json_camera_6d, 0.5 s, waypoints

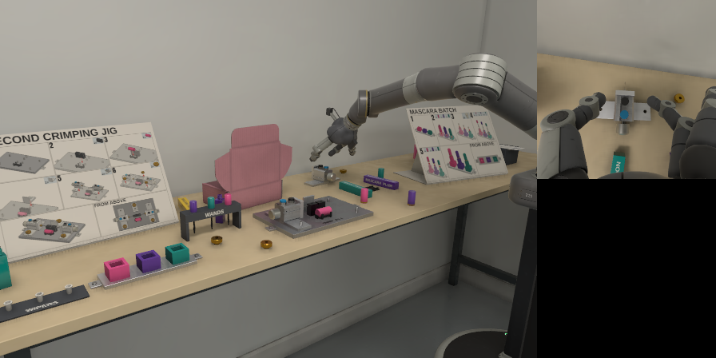R 204 -91 1554, -41 54 73, 77 -22 59, 71, tips 0 -48 176, 30 125 157, 0 46 178, -30 125 157. Base. Camera 1283, 0 -96 -27
{"arm": {"position": [0.204, -0.091, 1.554], "rotation": [-0.481, -0.813, 0.327, 0.774, -0.219, 0.594], "gripper": 0.071, "thumb": [0.000, -0.048, 0.176], "index": [0.030, 0.125, 0.157], "middle": [0.000, 0.046, 0.178], "ring": [-0.030, 0.125, 0.157]}, "base": [0.000, 0.000, 0.000]}

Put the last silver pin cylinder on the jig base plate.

{"arm": {"position": [0.207, -0.038, 1.565], "rotation": [-0.486, -0.812, 0.323, 0.768, -0.221, 0.601], "gripper": 0.057, "thumb": [0.000, -0.040, 0.176], "index": [0.030, 0.125, 0.157], "middle": [0.000, 0.038, 0.178], "ring": [-0.030, 0.124, 0.157]}, "base": [0.000, 0.000, 0.000]}
